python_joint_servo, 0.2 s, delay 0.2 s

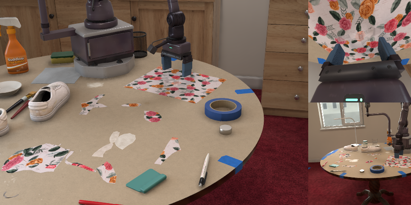R joints -39 44 -15 120 31 20 76, 307 148 56, 0 0 -100, -98 -21 0, 90. Camera 1476 -612 583, -79 45 -43, 51 86 -3
arm.servo_j([-0.676, 0.769, -0.257, 2.090, 0.546, 0.345, 1.335])
arm.gripper.move(0.090)

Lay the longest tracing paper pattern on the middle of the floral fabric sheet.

arm.servo_j([-0.789, 0.596, -0.391, 2.121, 0.456, 0.506, 1.418])
arm.gripper.move(0.094)
